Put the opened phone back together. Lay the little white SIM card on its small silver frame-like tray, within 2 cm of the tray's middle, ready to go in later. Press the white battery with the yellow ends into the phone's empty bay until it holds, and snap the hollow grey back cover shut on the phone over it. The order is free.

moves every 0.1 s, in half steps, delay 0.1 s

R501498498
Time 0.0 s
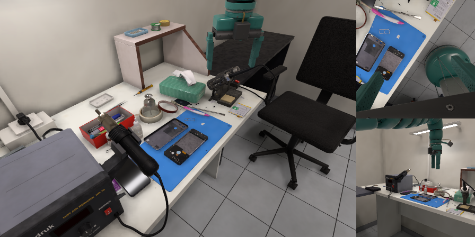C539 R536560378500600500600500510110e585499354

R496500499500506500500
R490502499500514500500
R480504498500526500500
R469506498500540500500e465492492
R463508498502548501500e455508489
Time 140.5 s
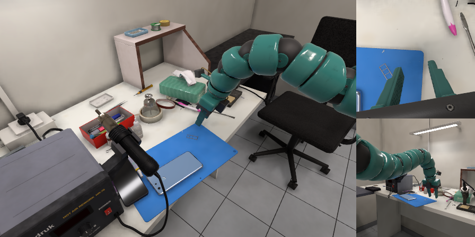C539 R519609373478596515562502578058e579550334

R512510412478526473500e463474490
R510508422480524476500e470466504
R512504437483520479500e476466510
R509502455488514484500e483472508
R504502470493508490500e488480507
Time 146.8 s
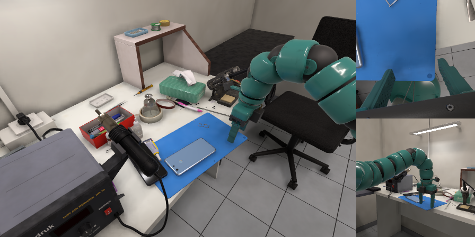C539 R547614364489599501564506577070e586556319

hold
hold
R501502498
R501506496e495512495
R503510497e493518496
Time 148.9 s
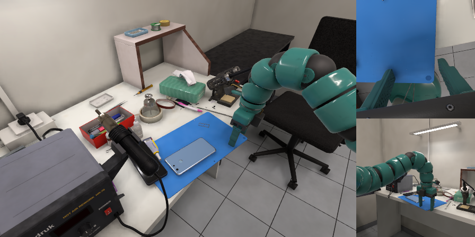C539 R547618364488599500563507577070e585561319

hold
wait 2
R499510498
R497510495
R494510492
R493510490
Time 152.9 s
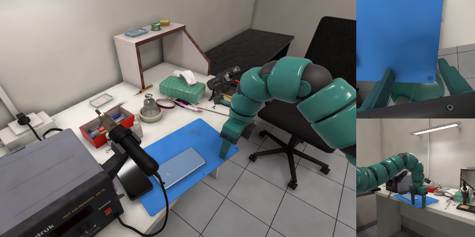C539 R537618352489599501561506579071e579562310

R489512480
R490510483
hold
hold
hold
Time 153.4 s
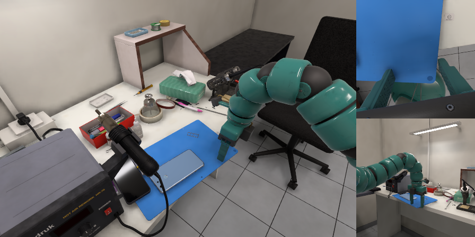C539 R536618350489599501560506580071e579562309

hold
R496510491
R496508491
R498506493
R498504493
R498502493
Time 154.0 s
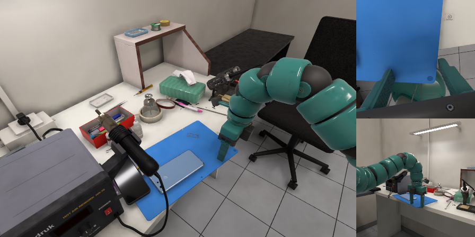C539 R536617350489599500560507580071e579562310

R498502493
R498498493
R498494493
R499488496
R499482498
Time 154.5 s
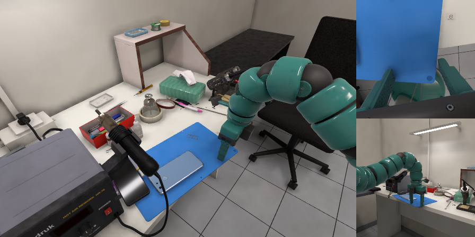C539 R536616350489599501559506580071e579561309

R501480498
R502482499
R502486499
hold
hold
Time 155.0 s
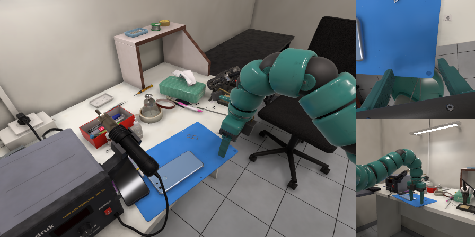C539 R536612350489599501559506581070e578559309

hold
R499500502500508500460
R498500506500518500460
R498500514499534498460
R498500520497550497500
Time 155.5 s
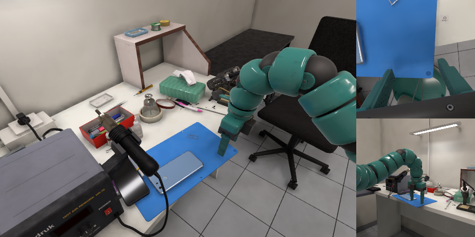C539 R536612350489599501564506577070e578559310

R498500529496566499500
R495500534496576499460e504490545
R496502536497582497470e504486551
R497502534495584496500e507482556
R494498536496584499500e510476561
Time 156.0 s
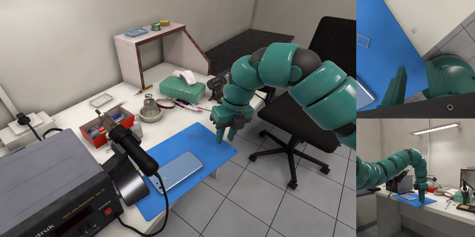C539 R535613358494600503596505526024e578557320

R494502536496584499500e514470568
R497502534496584499500e513466572
R497502532494582498500e510466567
R496500530496572499500e503470555
R495498524498560499500e498472543
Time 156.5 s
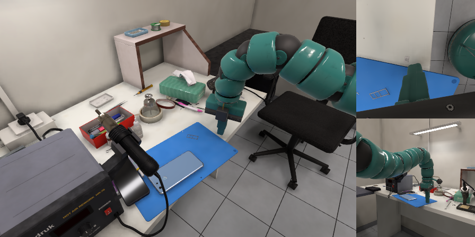C539 R534614368500600501587501451000e580549338

R498500514498542499500e502476530
R497498510499526502500e503478526
R501500504499512502500e506488516
hold
hold
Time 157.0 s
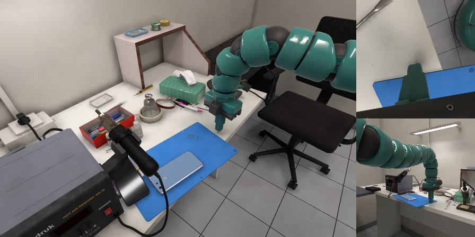C539 R533614372500600500565500424000e581543346

R499496498500500500500
hold
hold
R500504500
R500508500
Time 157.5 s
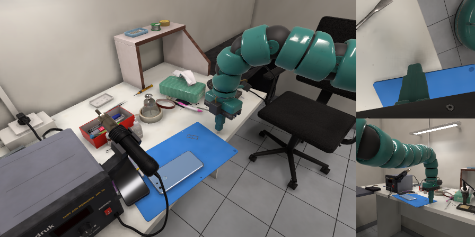C539 R533614372500600500565500424000e581543346

R500510500
R502510501
R502508501
R501506498
hold
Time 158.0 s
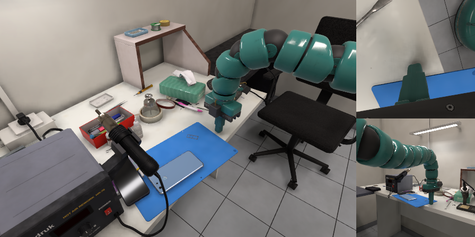C539 R533616373500600500565499424000e580544346

R501502498
hold
hold
hold
hold
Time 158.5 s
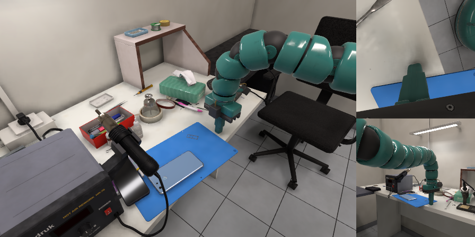C539 R533617373500600500565500424000e580544346

hold
R502500501
R504500501
R507500504
R507500504
R507500504
R506500502
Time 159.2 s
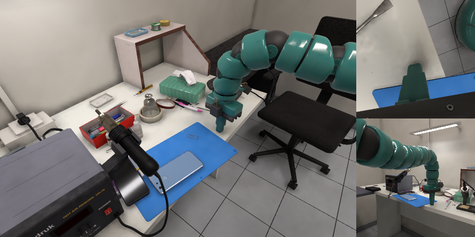C539 R534617374500600500565500424000e581544346

R504500501
hold
hold
hold
R501500498500492500500
R500500500500482500500
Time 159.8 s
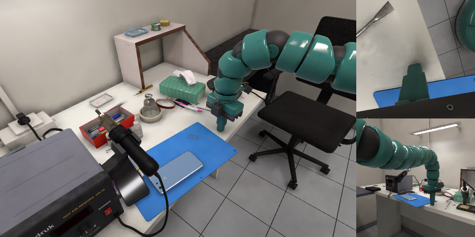C539 R535617374500600500565500424000e582545347

R500500500500472500500
R502500501500466500500
R502500501500462500500
R502500501500460500500
R500500500500460500500
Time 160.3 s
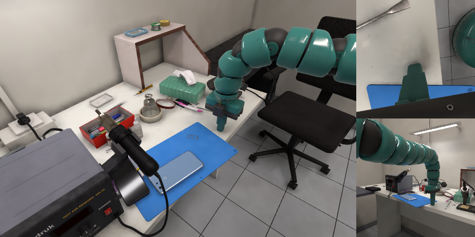C539 R535617375500600500582500443000e582541349

R500500500500460500500
R500500500500460500500
R500500500500460500500
R501500498500462500500
R501500498500464500500
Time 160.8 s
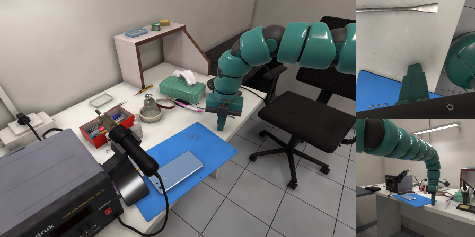C539 R535617375500600499598500480000e582536351

R500500500500470500500
R500500500502478501500
R498500499502488501500
hold
hold
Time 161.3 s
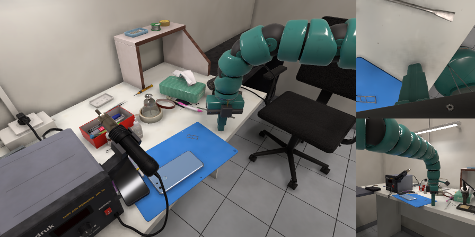C539 R535617375500600500600500501000e582535351

R499500498500492500500
R501500498500482500500
R501500498500470500500
R501500496500458500500
R501500496500452500500
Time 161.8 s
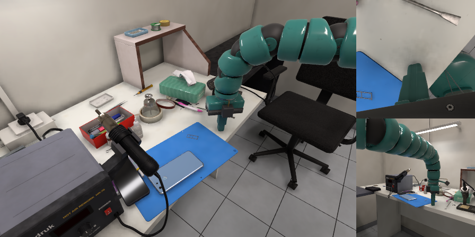C539 R535617375500600499598500518000e582534352

R502500494500450500500
R502500492500448500500
R502500492500448500500
R502500494500448500500
R504500495502450501500
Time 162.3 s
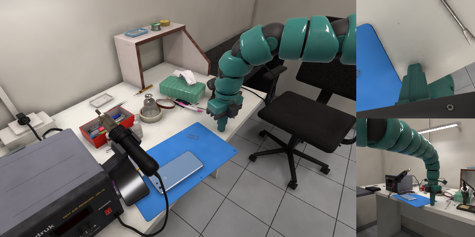C539 R536617374500600500579500561000e582533351

R504500495502450501500
R502500494500448500500
R500500494500450500500
R502500494500454500500
R502500494500464500500
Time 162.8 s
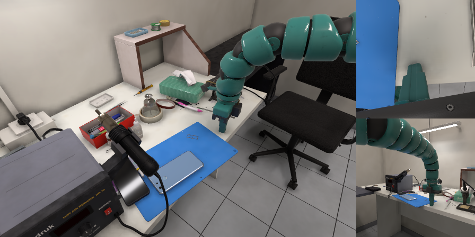C539 R536617373500600500547500588000e583532351

R501500496500476500500
R499500498500488500500
hold
hold
R501500498502498501500
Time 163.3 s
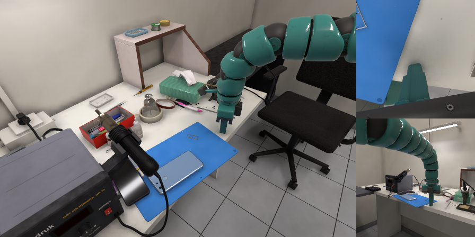C539 R537617372501600500528500596000e583532351

R503500497502494501500
R504500493500490500500
R506500493500486500500
R507500491500484500500
R507500491500484500500
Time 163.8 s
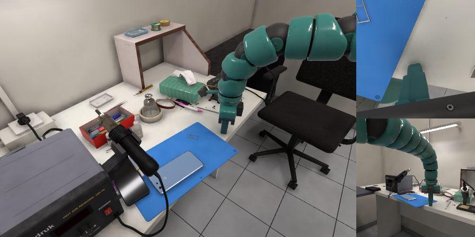C539 R538617371500600500519499598000e584531350

R508500492500484500500
R508500492500484500500
R506500493500488500500
R503500497500492500500
hold
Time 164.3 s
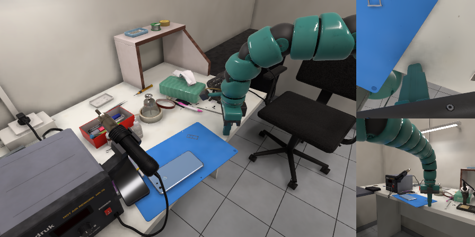C539 R539617370500600500506500600000e586531349

hold
R503500497
R504500495
R504500495
R504500495
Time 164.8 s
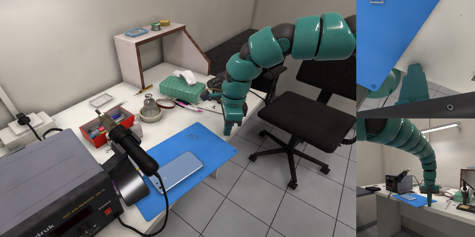C539 R540617369500600500504500600000e587530349

R504500495
R503500497
hold
R501500498
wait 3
R501498498
R501496498
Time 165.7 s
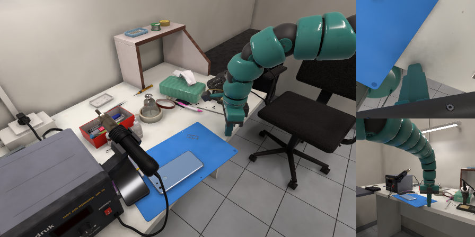C539 R540617369500600500504500600000e587530349

R501494498500500500519
R503492497500508500500
R505492497500518500500
R508494494500536500500
R512496489500548500500
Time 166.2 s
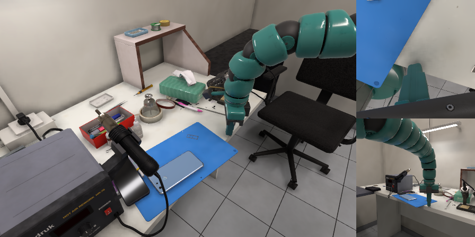C539 R541616368500600500519500598017e589529349

R513498489500548500500
R510498493500544500500e501478498
R508498492500540500500e485460496
R506496493500534500500e479454492
R506498493500528500500e482468491
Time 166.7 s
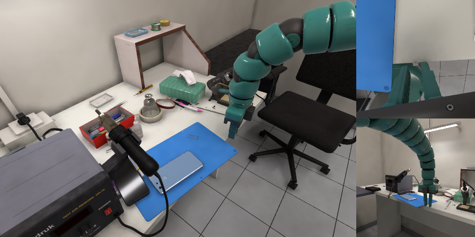C539 R544615366500600500555500584019e588522347

R505498497500516500500e489482495
R501496498
hold
R501500496501500498500
R501500498
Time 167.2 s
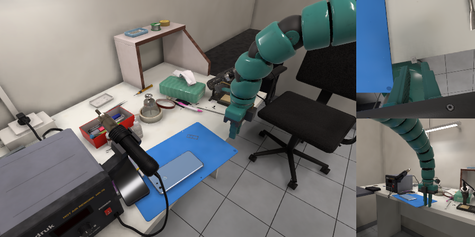C539 R545615366500600500561500579019e587519346

hold
hold
R501502498
R501504498
R499508498
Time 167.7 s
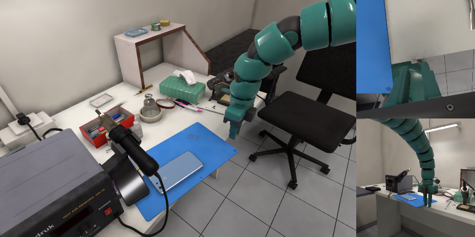C539 R545616366501600500561500579019e586520346

R499508498
R498506499
R497502503
hold
R498500499
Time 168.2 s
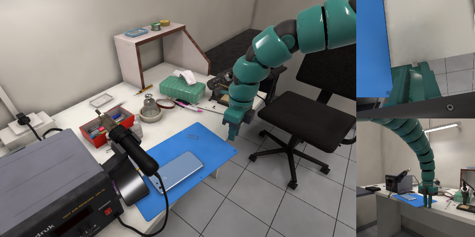C539 R544618366501600500561500579019e585521347

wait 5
R498500499500498500497
hold
hold
hold
hold
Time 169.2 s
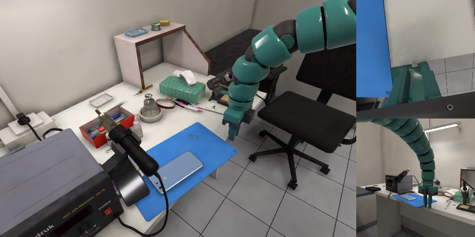C539 R544618366501600500560500580019e585521347

R498500499501500502497
hold
R498500499500500500497
R498500499500500500500
R498500499500500500497
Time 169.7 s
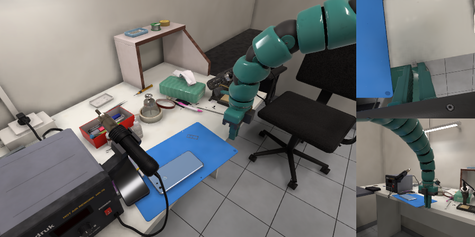C539 R545618366501600500561500580010e585521347

hold
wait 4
R498498499
R498494499
R496490499501498502500
R490486499
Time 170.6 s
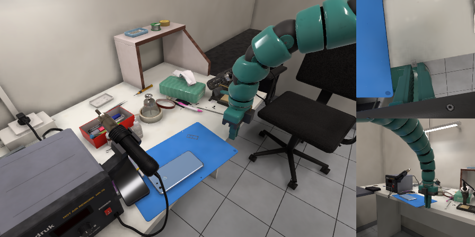C539 R545618366501600499561500579008e585521347

R482486499502496501500
R469488500502490501500
R459488499501486502500
R449488498501484504500
R441492496501482504500
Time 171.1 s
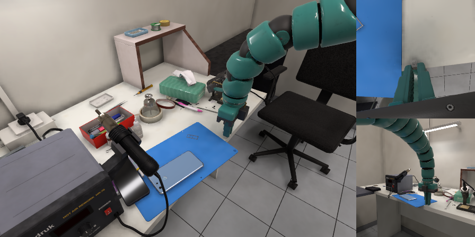C539 R538614367500600501555500583008e582520347

R439496495501480502500
R438494497503478503500
R439494495503478503500
R440492498503480505500
R449496496501484502500
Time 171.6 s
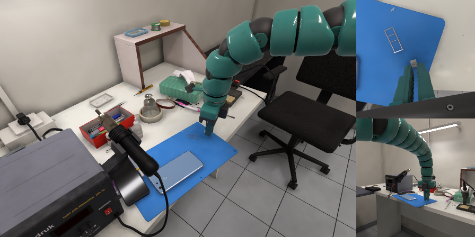C539 R522613366497600502539500592008e572527345

R457496498503486503500
R472498496501490502500
R482496497501494502500
hold
hold
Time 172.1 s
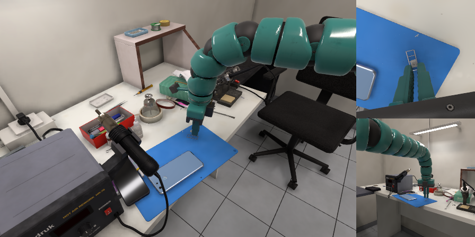C539 R512612366495600502528500596008e564533341

hold
R499504496
R499510496
R497516495
R499516498
